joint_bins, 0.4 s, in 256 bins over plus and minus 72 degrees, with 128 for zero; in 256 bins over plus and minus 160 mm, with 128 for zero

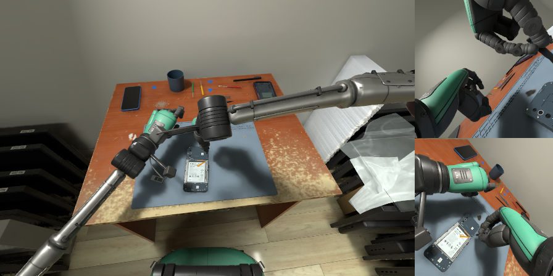R joints 100 27 -106 118 50 -75 85, 432 10 844, -7 -9 -99, 97 23 -9, 0, tips 13 38 124, 21 48 122, 4 54 123, -9 33 67, -19 34 62. L joints 6 29 -24 111 -5 -8 22, 548 96 824, 73 -26 -63, -52 38 -76, 10, tips 17 -29 107, 18 -65 108, 6 -43 74, -10 -40 66, -21 -40 60. Torso joints 217. Base. Head 0 44. Camera 148 0 1258, 60 0 -80, 0 -100 0

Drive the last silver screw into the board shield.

125 121 131 122 131 111 150 1 128 128 128 128 128 128 128 128 128 128 128 128 128 128 128 128 128 128 128 128 128 128 27 128 128 128 128 128 128 128 128 128 128 128 128 128 128 128 128 128 128 128 128 128
